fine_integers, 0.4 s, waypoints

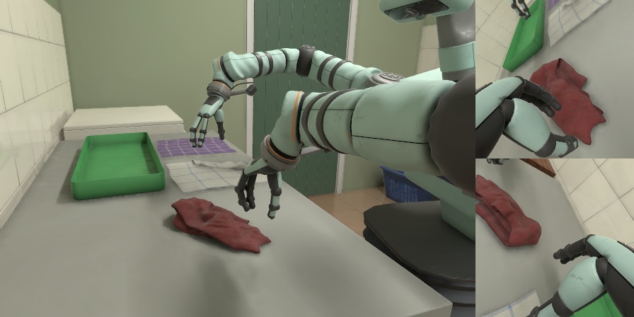R 564 -258 143, 0 0 -100, 64 77 0, 81, tips 12 -10 103, 18 86 105, 3 90 105. L 473 51 86, -1 0 -100, -64 77 0, 38, tips 13 -14 104, 18 -65 105, 3 -65 105. Base. Camera 554 628 346, -7 -96 -28, -100 7 0
56404,-25755,14301,10690,29515,39,8060,1240,-994,10326,1779,8590,10528,322,8974,10527,47308,5105,8572,10619,-29479,-2,3839,1273,-1397,10435,1762,-6473,10548,347,-6518,10506,0,0,0

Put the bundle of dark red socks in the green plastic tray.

56436,-25820,14264,10689,29519,44,8060,1242,-1024,10317,1793,8930,10392,322,8994,10524,49203,1412,3610,12312,-28905,135,3793,1265,-1422,10435,1764,-6446,10546,350,-6574,10539,-13,1,1
